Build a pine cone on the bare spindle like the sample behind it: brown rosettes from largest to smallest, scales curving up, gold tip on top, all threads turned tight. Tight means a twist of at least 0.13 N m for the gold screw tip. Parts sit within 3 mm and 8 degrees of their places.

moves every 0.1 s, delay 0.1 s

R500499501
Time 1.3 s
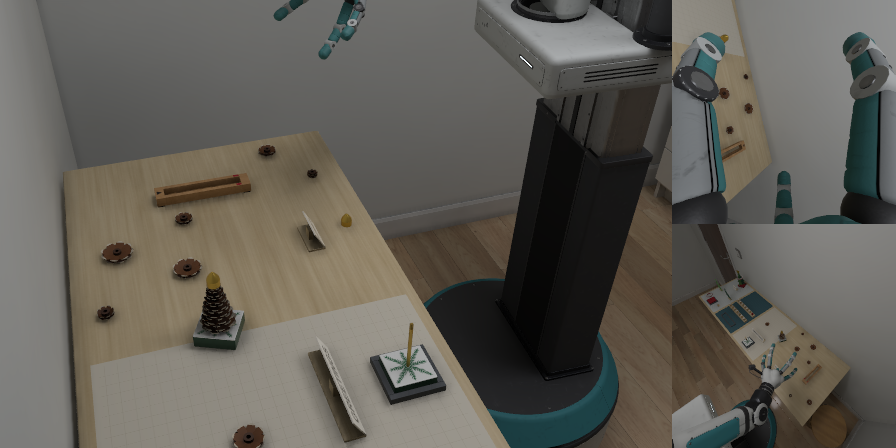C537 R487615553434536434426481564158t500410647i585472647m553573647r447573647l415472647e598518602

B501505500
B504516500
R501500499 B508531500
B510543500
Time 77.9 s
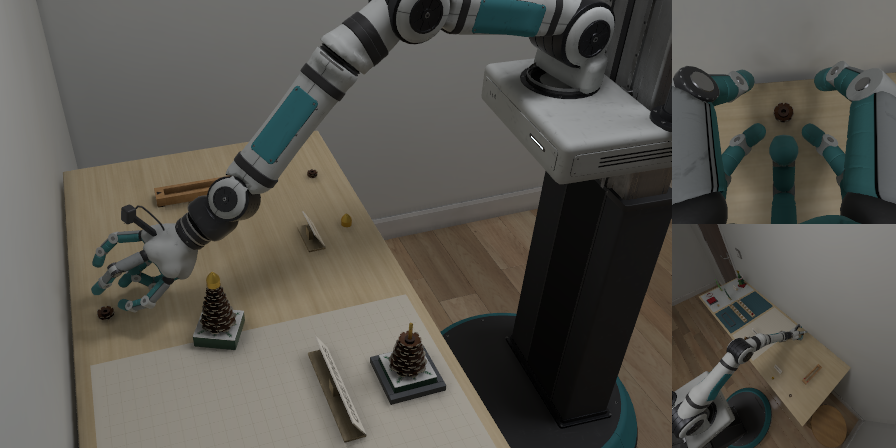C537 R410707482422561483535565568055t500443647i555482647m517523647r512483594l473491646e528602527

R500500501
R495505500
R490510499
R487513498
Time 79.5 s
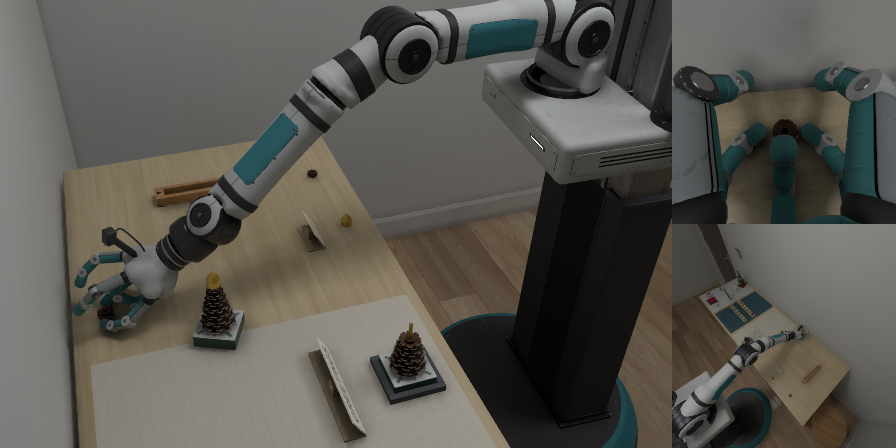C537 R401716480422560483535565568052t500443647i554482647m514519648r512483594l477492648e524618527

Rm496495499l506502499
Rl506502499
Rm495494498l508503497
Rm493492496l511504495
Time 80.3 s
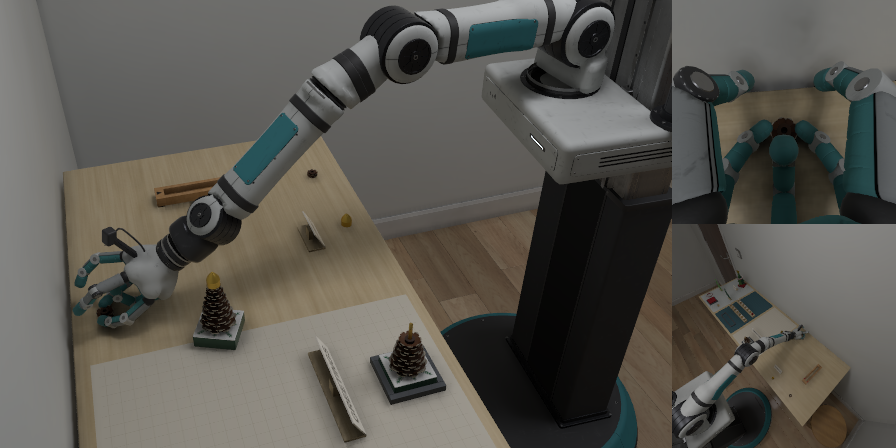C537 R401716480422560483535565568050t500443647i554482647m513515648r512483594l482492647e524618527

hold
hold
hold
hold
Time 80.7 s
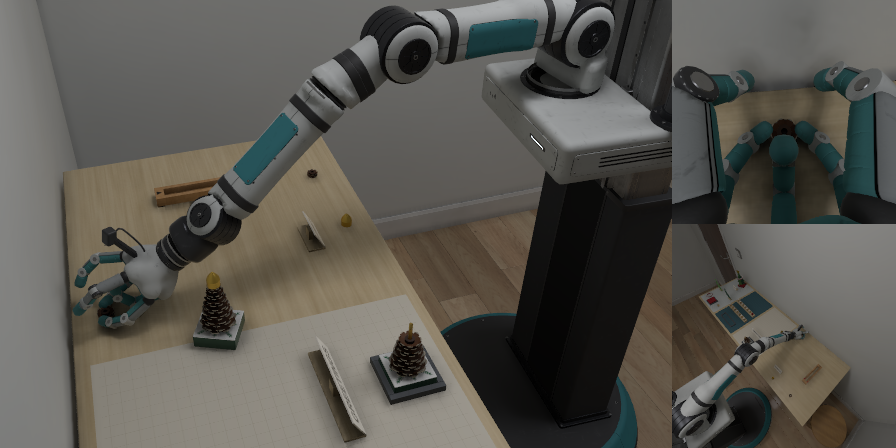C537 R401716480422560483535565568050t500443647i554482647m512516648r512483594l481494648e524618527

R502499502
hold
R502498502
hold
hold
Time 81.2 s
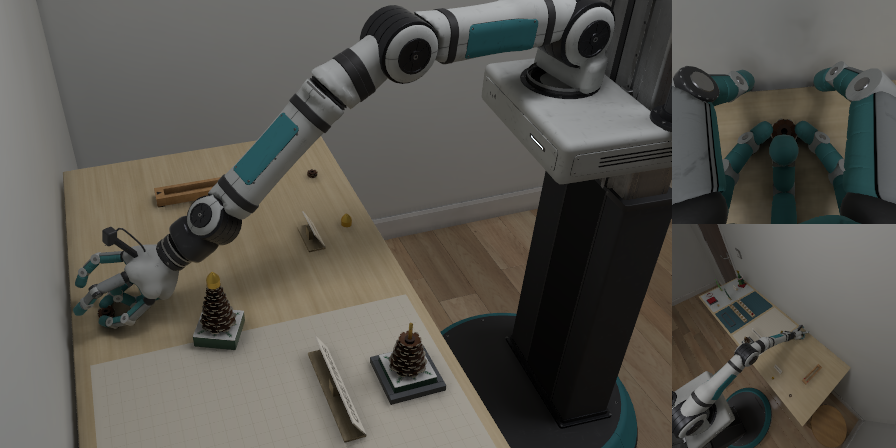C537 R401716480422560483535565568050t500443647i554482647m512516648r512483594l481494648e524618527

R507487504500499500500m499499499l502501499
R514474505
R522463504l502501499
R529460502500499500500
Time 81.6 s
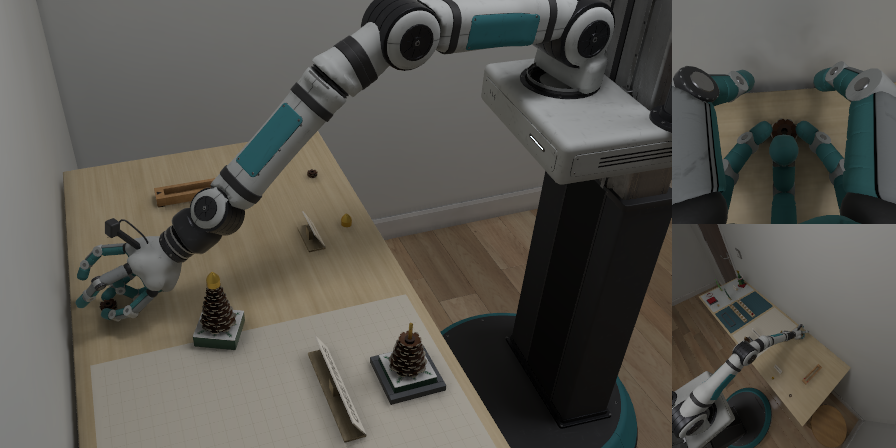C537 R405709481422560482535565568051t500443647i554482647m513517648r512483594l480493648e527605527

R533459499500498500500l502501499
R536462495500497499500
R538465491500497499500
R540468489500497500500
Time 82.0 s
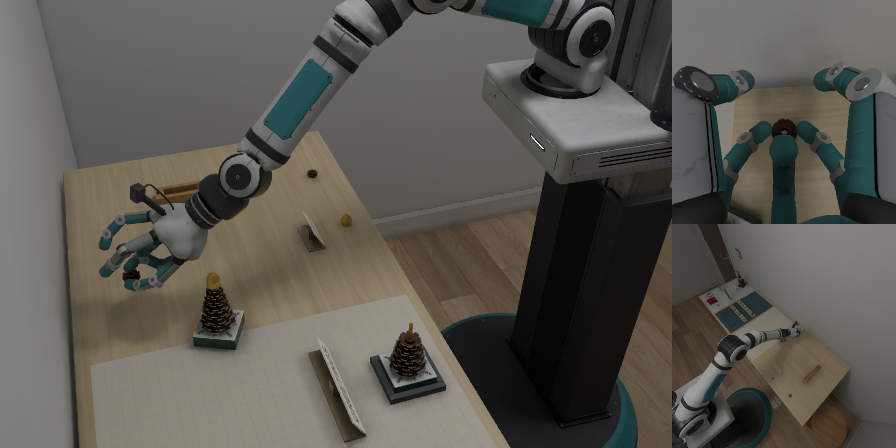C537 R419692479423560479532565569051t500443647i554482647m513517648r512483594l480493648e536584528

R542472486500496500500
R544476484501496500500
R545479482501496500500
R546482482500495499500
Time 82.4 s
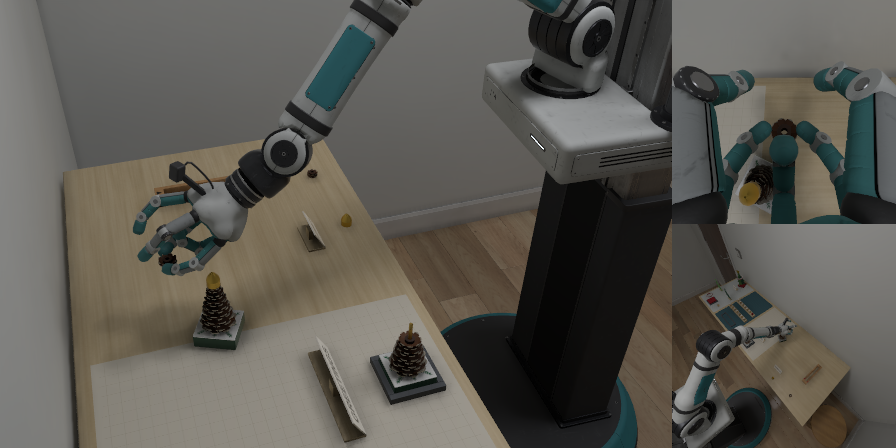C537 R438680472424560475528564571050t500443647i554482647m513517648r512483594l480493648e548570527

R546485482500495499500
R547487482500495500500
R548490482500495500500
R548492483500495500500
